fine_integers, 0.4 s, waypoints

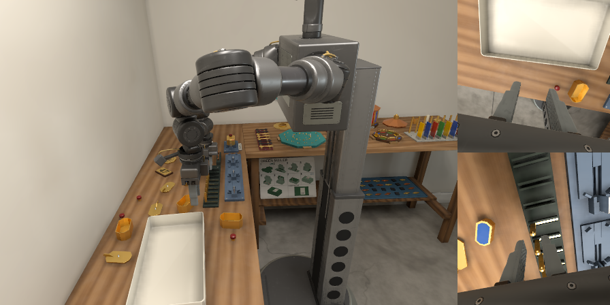R 459 -184 95, 0 0 -100, -100 -1 0, 24. L 441 340 284, 1 0 -100, 0 -100 0, 40. Base. Camera 318 1044 762, 3 -90 -43, -100 -1 -4
45923,-18365,9496,22335,-22091,-12,2379,44090,34040,28385,31412,-49,85,3977,0,0,0

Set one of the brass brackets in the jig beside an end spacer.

45908,-18437,7045,22267,-22184,-5,2379,44065,34033,28399,31412,-46,87,3977,5,0,1
